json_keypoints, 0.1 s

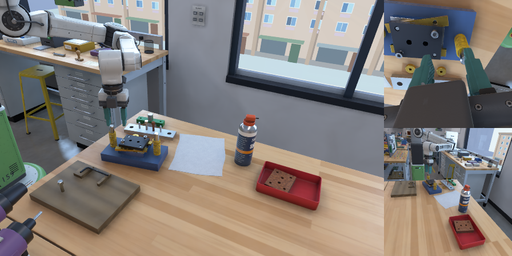R 708 25 156, -1 0 -100, -91 -42 1, 45. Base. Camera 1281 -687 667, -31 80 -51, 92 38 4
{"arm": {"points": [709.2, 25.5, 276.4, 738.1, 38.8, 156.1, 678.7, 11.3, 156.6]}, "base": [0.0, 0.0, 0.000]}

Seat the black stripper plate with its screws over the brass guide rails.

{"arm": {"points": [717.9, 22.5, 273.8, 739.9, 20.7, 153.7, 694.1, 24.1, 154.0]}}
